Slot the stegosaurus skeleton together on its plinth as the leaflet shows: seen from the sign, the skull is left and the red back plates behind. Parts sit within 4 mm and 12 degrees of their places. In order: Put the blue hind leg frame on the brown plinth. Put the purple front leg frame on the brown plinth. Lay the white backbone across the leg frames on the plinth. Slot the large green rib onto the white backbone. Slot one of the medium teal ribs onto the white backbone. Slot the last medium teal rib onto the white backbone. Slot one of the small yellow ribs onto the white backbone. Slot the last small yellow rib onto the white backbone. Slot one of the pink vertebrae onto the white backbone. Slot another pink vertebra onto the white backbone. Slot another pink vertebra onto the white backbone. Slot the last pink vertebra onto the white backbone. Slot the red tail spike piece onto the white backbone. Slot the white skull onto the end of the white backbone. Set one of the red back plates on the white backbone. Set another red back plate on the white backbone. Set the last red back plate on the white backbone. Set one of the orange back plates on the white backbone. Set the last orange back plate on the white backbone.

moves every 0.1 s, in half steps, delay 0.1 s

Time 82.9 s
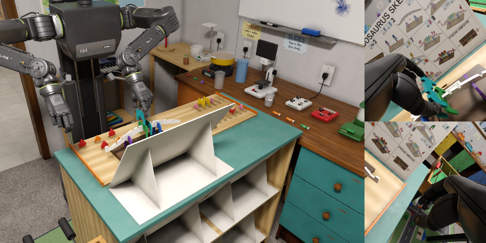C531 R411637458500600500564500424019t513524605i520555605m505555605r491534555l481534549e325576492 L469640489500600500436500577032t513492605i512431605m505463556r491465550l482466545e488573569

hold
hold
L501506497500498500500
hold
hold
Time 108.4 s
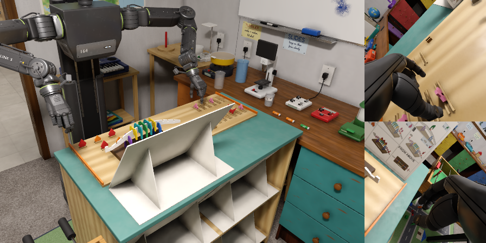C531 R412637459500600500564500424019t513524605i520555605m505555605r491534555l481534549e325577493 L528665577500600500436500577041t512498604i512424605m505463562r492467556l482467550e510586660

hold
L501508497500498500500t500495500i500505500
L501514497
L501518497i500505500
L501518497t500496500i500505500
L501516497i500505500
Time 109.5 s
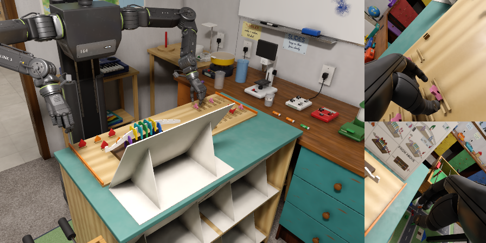C531 R412637459500600500564500424019t513524605i520555605m505555605r491534555l481534549e324577493 L528670577500600500436500576024t512487604i513438605m505463562r492467556l482467550e511587658

L501508497t500496500i500505500
L499508498t500496500i500505500
L499506498t500496500i500506500
L499506498t500495500i500506500
Lt500495500i500506500
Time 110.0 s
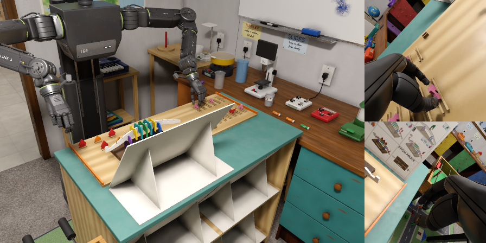C531 R412637459500600500564500424019t513524605i520555605m505555605r491534555l481534549e324577493 L528671577500600500436500576015t512482604i513445606m505463562r492467556l482467550e511587658

L501504497t500495500i500506500
Lt500495500i501506500
Lt500495500i501506500
Lt500495500i501506499
Lt500499500i500504499
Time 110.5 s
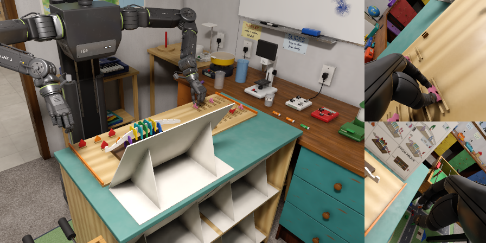C531 R412637458500600500564500424019t513524605i520555605m505555605r491534555l481534549e324577493 L528671577500600500436500576004t512475605i514454606m505463562r492467556l482467550e511588657

Lt501495499i501506498m500500499r500500499l500500499
Lt501493498i501507498m500500497r500500497l500500498
Lt501491498i501508498
Lm500500497r500500497l500500498
Lt500493498m500500497l500500498
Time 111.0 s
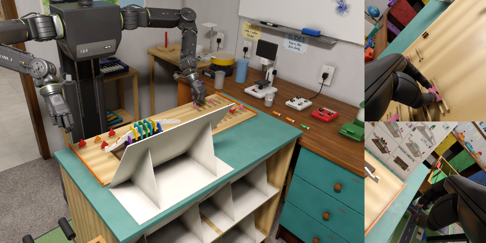C531 R412637459500600500564500424019t513524605i520555605m505555605r491534555l481534549e325577493 L528671577500600500436500576002t513474605i514455606m505463559r492467553l482467548e511587657

Lr500500498
hold
Lt501493498m500500498r500499499l500499498
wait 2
L498498496i501506498r499499499
L497490495
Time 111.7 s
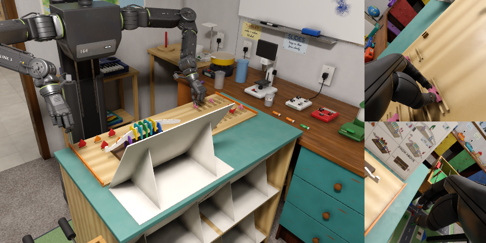C531 R412637459500600500564500424019t513524605i520555605m505555605r491534555l481534549e325577493 L528671577500600500436500576003t512475605i514456606m505463555r492466550l482466545e511588657

L493472483
L486454469
L472442440
L460440413
L451444392e528480417
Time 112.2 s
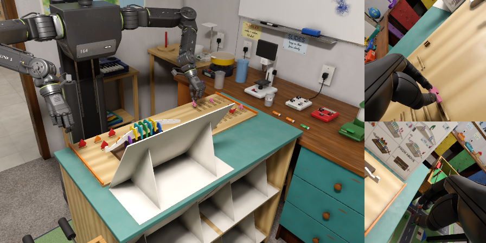C531 R412637459500600500564500424019t513524605i520555605m505555605r491534555l481534549e324577493 L525664571500600500435500576003t512475605i514457605m505463555r491465550l482466545e512586656

L445450382e528480401
L443456378e524480389
L441460378e517482384
L440464376e510486383
L440466376e501486379
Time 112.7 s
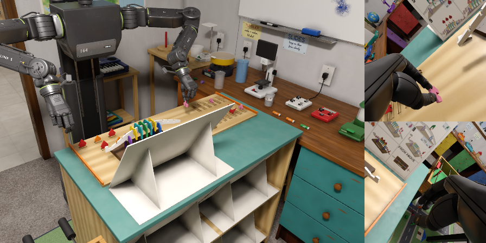C531 R412637458500600500564500424019t513524605i520555605m505555605r491534555l481534549e325577492 L512653546500600500435500576003t512475605i514457605m505463555r491465550l482466545e517582630

L439470374e491488375
L439472374e483486377
L439478374498498501500
L442484379
L451494397
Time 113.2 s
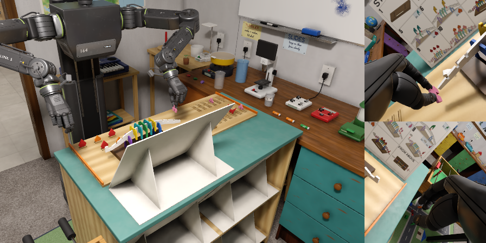C531 R412637458500600500564500424019t513524605i520555605m505555605r491534555l481534549e325577492 L500647521500600500435500576003t512475605i514457605m505463555r491465550l482466545e513580604

L462506421
L476508452t502491498i501504499
L489508476
hold
hold
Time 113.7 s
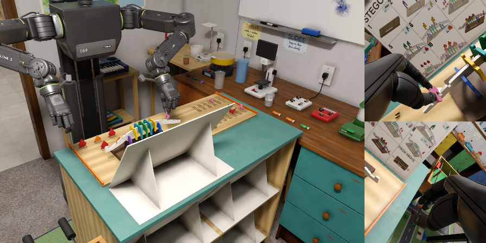C531 R412637458500600500564500424019t513524605i520555605m505555605r491534555l481534549e325577492 L495648511500600500435500576002t513474605i514456606m505463555r491465550l482466545e509582594

hold
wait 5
L501504497499498498500
L503502496495494496500
L504502495494492494500
L504502495494492494500
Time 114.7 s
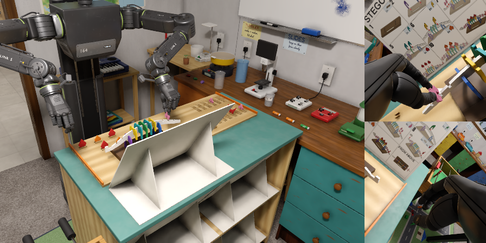C531 R412637458500600500564500424019t513524605i520555605m505555605r491534555l481534549e325577493 L495648511501600498433503574002t513474605i514456606m505463555r491465550l482466545e509582594

L503506496
L501510497
L501514497
L501516497e502500504
L500518496
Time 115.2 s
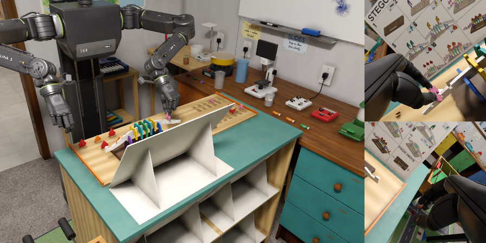C531 R412637458500600500564500424019t513524605i520555605m505555605r491534555l481534549e325577492 L496650511503600496431505573002t513474605i514456606m505463555r491465550l482466545e509583594

L500518496
L498516496
L499516498
L501514497
L501516497
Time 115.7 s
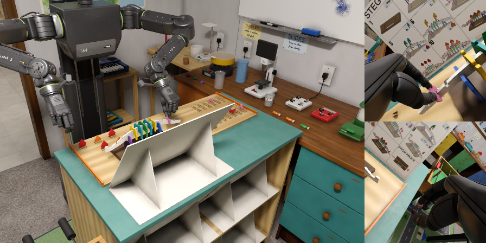C531 R412637458500600500564500424019t513524605i520555605m505555605r491534555l481534549e325577492 L496652511503600496431505573002t513474605i514456606m505463555r491465550l482466545e509584593

L501516497
L499514498
hold
hold
hold
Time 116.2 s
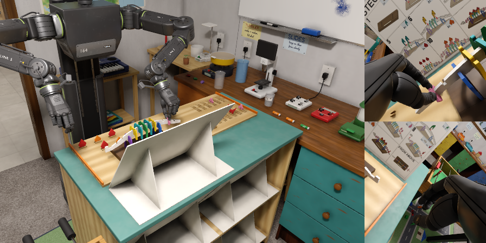C531 R412637458500600500564500424019t513524605i520555605m505555605r491534555l481534549e325577492 L496654511503600496431505573002t513474605i514456606m505463555r491465550l482466545e508585593

hold
Lt501496499i500503499
L501500497t500501500i500499500
hold
Lt500501500i500498501
Lt500501500i499496501
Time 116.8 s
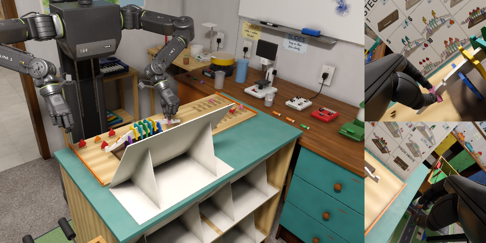C531 R412637458500600500564500424019t513524605i520555605m505555605r491534555l481534549e325577492 L496654511503600496431505573004t513477605i514456606m505463555r491465550l482466545e508585593

L501498497t500502499i499496500
L504482498t500507499i499488499m500500503r500500502l500500501
L512468505t500510500i499485499m500500505r500500503l500500502
L538466525t500507500l501501504
L567474548501502502500t500502500i500494500m500501503e529476575
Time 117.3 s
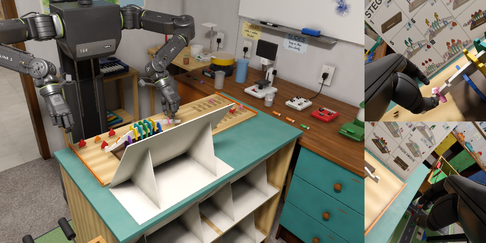C531 R412637458500600500564500424019t513524605i520555605m505555605r491534555l481534549e325577492 L498650512503600496431505573021t513485604i513440605m505463560r491465552l482466547e510583595

L593490568t500498500i500499500m500500502r500500502e534482597
L610504581503502501500t500497500m500500502l500500501e532488605
L616516585503504501500l500500501e526496611
L618522588503504501500r500501501e520498608
L618528588504504503500
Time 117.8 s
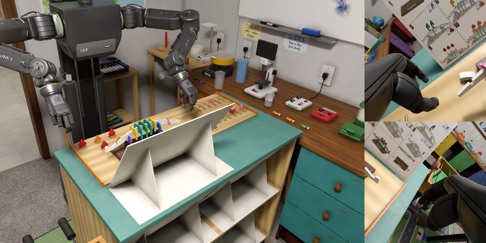C531 R412637459500600500565500424019t513524605i520555605m505555605r491534555l481534549e325576492 L517650526502600497433504574019t513483604i513439606m505464562r491465554l482467549e515581611

L618532588
L617536587503502501500r500500501l500501501
L617538587503502501500
L616542585503502501500e499510557
L611546583503502501500e499506544
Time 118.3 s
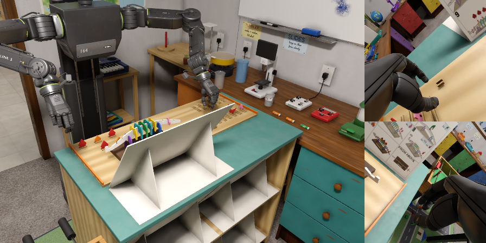C531 R412637459500600500564500424019t513524605i520555605m505555605r491534555l481534549e324577493 L543657545501600499435501576019t513483604i513439606m505464562r491466556l482468550e517583630

L593546568
L571544552502502499500
L544532531
hold
hold
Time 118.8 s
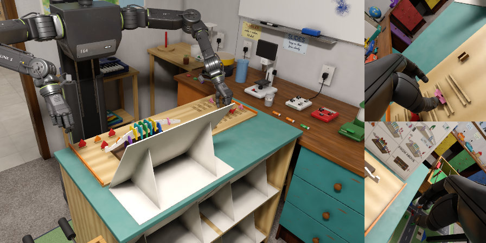C531 R412637458500600500564500424019t513524605i520555605m505555605r491534555l481534549e324577493 L557665555500600500436500576019t513483604i513439606m505464562r491466556l482468550e517585633

hold
hold
L499518498500500500500t500498500i500503500
L498534496t500496500i500505500
L498540496t500496500i500505500
L498534496t500496500i500506500
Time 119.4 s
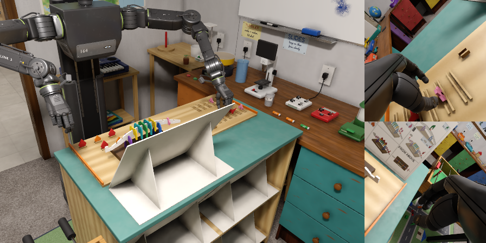C531 R412637459500600500564500424019t513524605i520555605m505555605r491534555l481534549e324577493 L557668556501600500436500576015t513480604i513442606m505464562r491466556l482468550e517587632

L498522496t500496500i500506500
L499514498t500496500i500506500
Li500506500
Lt500496500i501506500
Lt500496500i501506500
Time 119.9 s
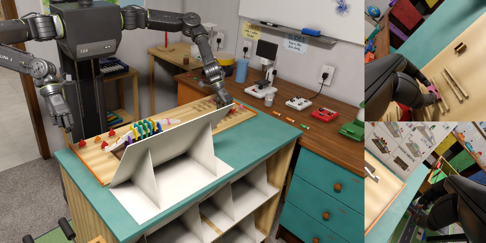C531 R412637459500600500564500424019t513524605i520555605m505555605r491534555l481534549e324577493 L557672556501600500436500577006t513475604i513450606m505464562r491466556l482468550e517588631

Lt499498500i500503500
Lt500496499i501506498m500500499r500500499l501499499
Lt500494498i501508497m500500497r500500497l501500498
Lt501492498l501500498
Li501508498m500500497l500500498
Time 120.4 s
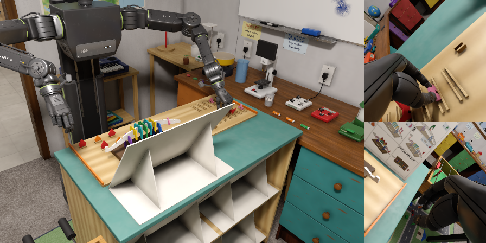C531 R412637458500600500564500424019t513524605i520555605m505555605r491534555l481534549e324577493 L557671556501600500436500577003t513474605i514454606m505464561r491466555l482467549e517588631

Lm500500497r500500498l500500498
L499500498r500500498l500500498
L499496498
L498488496m500499498r500499498l500499499
L487466489
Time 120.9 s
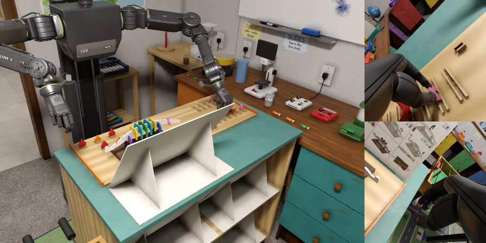C531 R412637458500600500564500424019t513524605i520555605m505555605r491534555l481534549e324577493 L557671556501600500436500577002t513474605i513454606m505464557r491466551l482467546e517588631

L474446478
L449432460
L428430443e503468496
L410436430
L402444424
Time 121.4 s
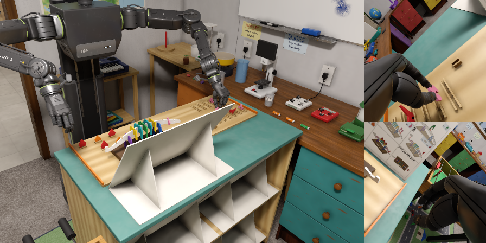C531 R412637459500600500564500424019t513524605i520555605m505555605r491534555l481534549e324577493 L551661551501600500436501576003t513474605i513454606m505463555r492465550l482466546e517584633

L397450419
L395456420e499480448
L394460418
L392464418
L391468416501498502500
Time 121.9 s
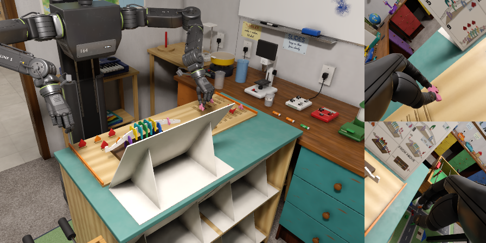C531 R412637458500600500564500424019t513524605i520555605m505555605r491534555l481534549e324577493 L528650534501600500435501576003t513473605i513454606m505463555r492465550l482466546e517579620

L391472416e487486421
L390478414e481488410
L390482414e475488407
L390488414e468496403
L394496418e465500410
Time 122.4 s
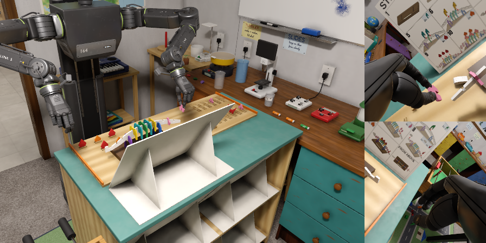C531 R412637458500600500564500424019t513524605i520555605m505555605r491534555l481534549e325577492 L505644518500600500435500576003t513473605i513454606m505463555r492465550l482466546e512577601

L411508432
L434520449
L461520469
L482514483498500501500
L493506492
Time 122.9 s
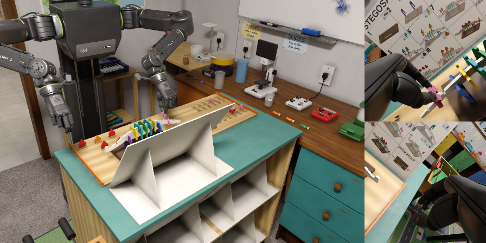C531 R412637458500600500564500424019t513524605i520555605m505555605r491534555l481534549e325577492 L490646507500600501435500576003t513473605i513454606m505463555r492465550l482466546e506579589

hold
hold
hold
L501504497496498497500
L503504496493498495500
L503504496492498493500t502493498l500500499
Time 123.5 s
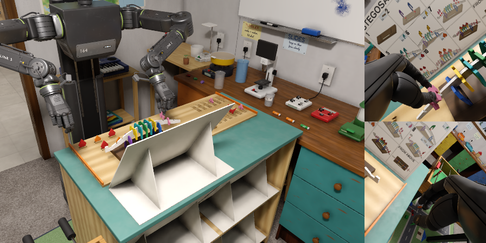C531 R412637458500600500564500424019t513524605i520555605m505555605r491534555l481534549e325577493 L490646507500600499434501575003t513473605i513454606m505463555r492465550l482466546e506580589

L503504496493498495500
L501508497
L501514497499498498500
L501516497
L500518496
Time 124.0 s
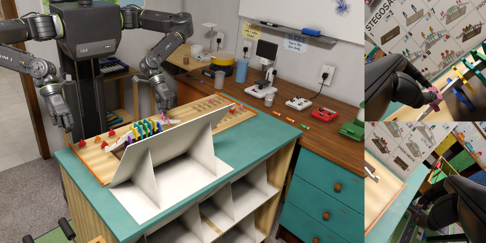C531 R412637458500600500564500424019t513524605i520555605m505555605r491534555l481534549e325577493 L490647507503600495434506575003t514473605i513454606m505463555r492465550l482466545e507581589

L500516496
L498516496
L499516498
L499516498
L501516497
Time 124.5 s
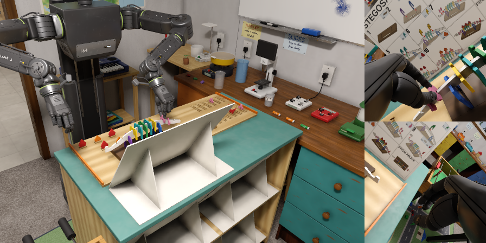C531 R412637458500600500564500424019t513524605i520555605m505555605r491534555l481534549e325577493 L490650507504600495433506574003t514473605i513454606m505463555r492465550l482466545e506583589

L501516497
L500514496
hold
hold
L499504498
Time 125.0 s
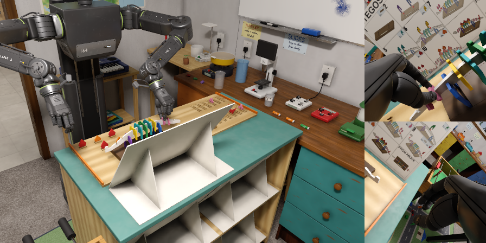C531 R412637458500600500564500424019t513524605i520555605m505555605r491534555l481534549e325577493 L490653507503600495433506574003t514473605i513454606m505463555r492465550l482466545e506584588

hold
hold
L501502497t500493499i501507498
Lt500497499i501503499e504490503
Lt500501500i500499500
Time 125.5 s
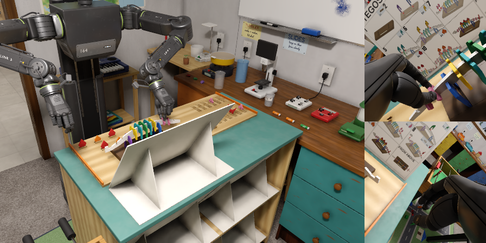C531 R412637458500600500564500424019t513524605i520555605m505555605r491534555l481534549e325577493 L490653507503600495433506574003t514474605i513454606m505463555r492465550l482466545e506584588

hold
L500500496t500502500i499499500
L499498498t500502500i499498500
L503484501t500504500i499496500
L507470508t500508500i499488499m500500502r500500502l500500501
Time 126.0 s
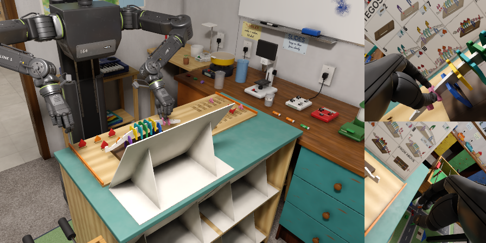C531 R412637458500600500564500424019t513524605i520555605m505555605r491534555l481534549e324577493 L490652507503600495433506574007t513476605i513452606m505463555r492465550l482466545e506583588

L523468533t499509500i499487499r500502503
L541476560t500506500m500502504l500500501
L558490587501502502500t499501500i500496500m500501504r500501502l500500501e544484602
L568502604504502503500t500498500m500500504r500500502e543488622
L573510613m500500502l501500501e537492628
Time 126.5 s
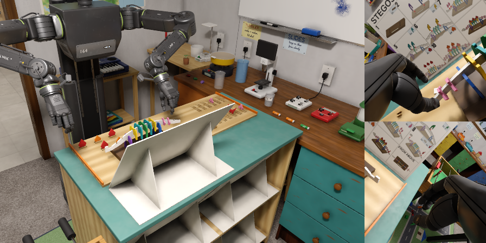C531 R412637458500600500565500424019t513524605i520555605m505555605r491534555l481534549e325576492 L498647517503600495434506575021t513484605i512438606m505464560r492467553l481466546e513579602

L574516615m500500502l501500501e529498637
Re502496499 L574516617r500499501l500500501e520500642
L574520617504502503500l500500501e510508640
L576520616l500500501e501506640
L576524616l500500501e491506635
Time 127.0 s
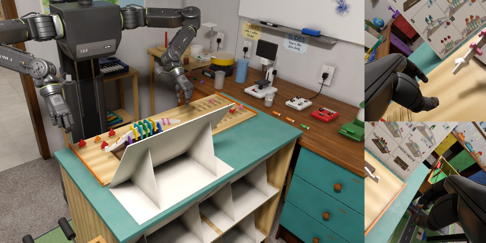C531 R412637458500600500564500424019t513524605i520555605m505555605r491534555l481534549e325577493 L513650541502600496434504575019t513483605i512438606m505464562r492466555l482466548e517580629

L574524617503500501500l500500501e482510635
L574522615503500501500e474512628
L574524615e467518625
L574526615504502503500e460522615
L575528614l501500501
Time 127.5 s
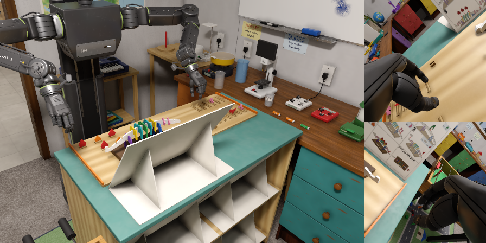C531 R412637459500600500565500424019t513524605i520555605m505555605r491534555l481534549e325576493 L529654565501600497435503576019t513483605i512438606m505464562r492466555l482466549e513582654

L576530616
L575532614503500501500
L570536608l500501501
L557540589
L541540564502500499500
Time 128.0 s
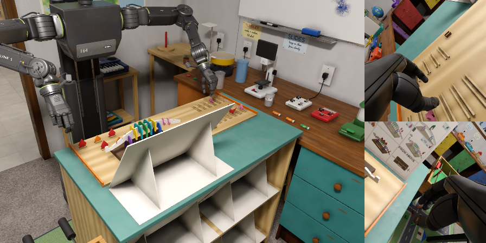C531 R412637459500600500565500424019t513524605i520555605m505555605r491534555l481534549e325577493 L543660586500600499436501576019t513483605i512438606m505464562r492466555l482467550e506585667

L524530537
hold
hold
hold
hold
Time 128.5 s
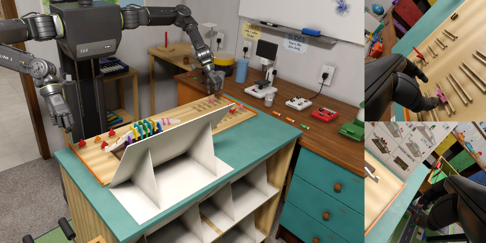C531 R412637459500600500564500424019t513524605i520555605m505555605r491534555l481534549e325577492 L548665594500600499436501576019t513483605i512438606m505464562r492466555l482467551e505586670

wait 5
L497518495t500494500i500506500
L497532495
L498538496t499494500i500507500
L500532496t500495500i501507500
L498522496t500495500i501507500
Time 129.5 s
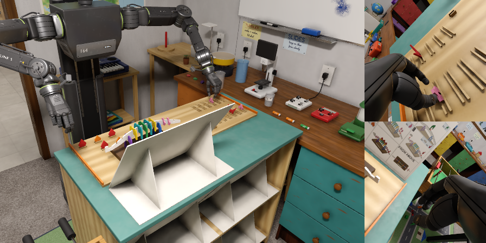C531 R412637458500600500564500424019t513524605i520555605m505555605r491534555l481534549e325577493 L548669594500600500436500577009t513476605i513445606m506464562r492466555l482467551e506586668

L499514498t500495500i501507500
Lt500495500i501507500
L499504498t500494500
Lt500495498i500506497m500500499l500500499
Lt501493497i501508496m500500498r500500498l501500498
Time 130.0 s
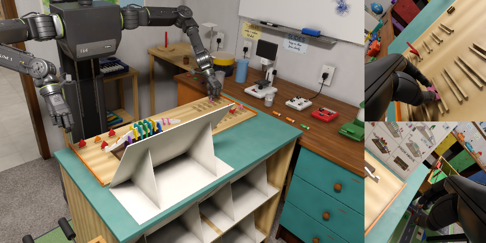C531 R411637459500600500564500424019t513524605i520555605m505555605r491534555l481534549e325577493 L548671594500600499436501577002t513472605i514451607m505464563r492466555l482467551e506587667

Lm500500497
Li501507498m500500497r500500498l501500498
Lm500500497r500500498l500500498
hold
Lm500500498r500500498l500500498
